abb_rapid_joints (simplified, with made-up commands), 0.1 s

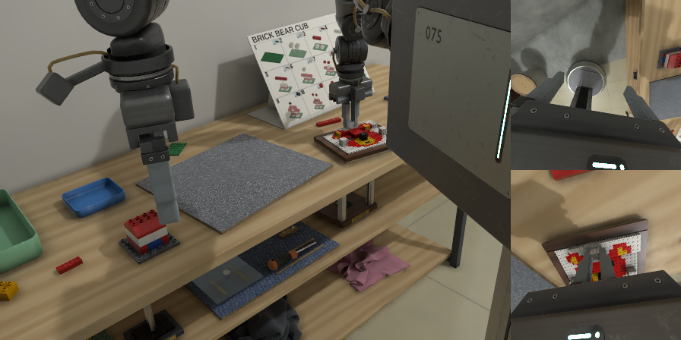R joints 19 115 -120 101 9 13 -20, -40 -707 49, 0 0 -100, -98 -18 0, 15. L joints 143 -11 -134 93 -30 48 -159, 484 -23 331, 0 0 -100, 0 -100 0, 110. Torso joints 719. Base. Camera 474 467 594, -17 -87 -47, -97 24 -8
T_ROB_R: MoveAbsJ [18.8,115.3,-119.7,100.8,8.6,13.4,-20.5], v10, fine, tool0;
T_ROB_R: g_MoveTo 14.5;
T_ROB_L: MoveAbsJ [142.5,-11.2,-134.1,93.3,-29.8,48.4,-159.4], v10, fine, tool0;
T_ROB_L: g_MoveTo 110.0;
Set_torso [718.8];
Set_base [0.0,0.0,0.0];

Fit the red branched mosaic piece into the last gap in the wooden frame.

T_ROB_R: MoveAbsJ [19.2,114.4,-120.1,100.4,8.8,12.9,-20.3], v40, fine, tool0;
T_ROB_R: g_MoveTo 0.0;
